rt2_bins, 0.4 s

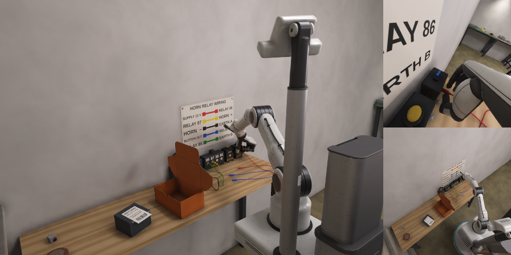R 793 -400 39, 25 4 -97, 13 -99 -1, 7, tips 24 47 155, 25 89 156, 9 61 105, -14 58 92, -31 55 84. Base. Camera -524 767 761, 83 -48 -28, -52 -85 -5

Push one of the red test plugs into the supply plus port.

0 121 127 127 128 128 128 255 128 130 127 128 126 127 128 128 127 128 128 127 128 128 128 128 128 128
